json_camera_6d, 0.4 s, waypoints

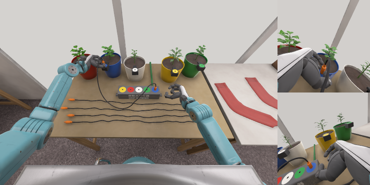R 164 -11 617, -74 -9 67, 54 -68 50, 16, tips 17 25 106, 17 68 108, 6 43 74. L -213 -187 662, 79 1 61, 40 74 -54, 16, tips 17 -25 106, 17 -68 108, 7 -44 74. Base. Head 0 54. Camera 592, 0 -59 -81
{"right": {"position": [0.164, -0.011, 0.617], "rotation": [-0.410, -0.731, -0.546, 0.535, -0.677, 0.505], "gripper": 0.016, "thumb": [0.017, 0.025, 0.106], "index": [0.017, 0.068, 0.108], "middle": [0.006, 0.043, 0.074]}, "left": {"position": [-0.213, -0.187, 0.662], "rotation": [0.457, -0.670, -0.585, 0.402, 0.743, -0.536], "gripper": 0.016, "thumb": [0.017, -0.025, 0.106], "index": [0.017, -0.068, 0.108], "middle": [0.007, -0.044, 0.074]}, "base": [0.000, 0.000, 0.000], "head": [0.000, 0.941]}

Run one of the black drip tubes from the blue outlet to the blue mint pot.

{"right": {"position": [0.164, -0.011, 0.617], "rotation": [-0.410, -0.731, -0.546, 0.535, -0.677, 0.505], "gripper": 0.017, "thumb": [0.018, 0.024, 0.106], "index": [0.017, 0.069, 0.107], "middle": [0.006, 0.043, 0.074]}, "left": {"position": [-0.213, -0.186, 0.661], "rotation": [0.455, -0.671, -0.585, 0.403, 0.741, -0.537], "gripper": 0.011, "thumb": [0.017, -0.028, 0.106], "index": [0.017, -0.066, 0.107], "middle": [0.007, -0.044, 0.075]}, "base": [-0.001, 0.000, 0.000], "head": [0.000, 0.941]}
